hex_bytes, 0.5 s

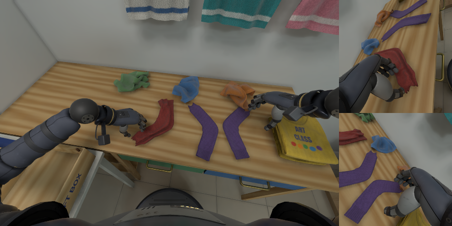R 317 405 275, -1 100 0, -27 0 96, 72, tips 15 3 125, 21 90 125, 4 90 125, -12 91 122, -27 93 108. L -142 514 274, 1 100 -1, -87 0 -49, 42, tips 15 -18 124, 21 -75 125, 4 -75 125, -13 -76 122, -27 -78 109. Base. Head 0 54. Camera 1357, 0 81 58, 100 0 0

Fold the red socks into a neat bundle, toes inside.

7467BA7F88177FE83440F80080080080080080080080080080080080080080080086486883E7FD7EC7A8902800800800800800800800800800800800800800800800800800800800800
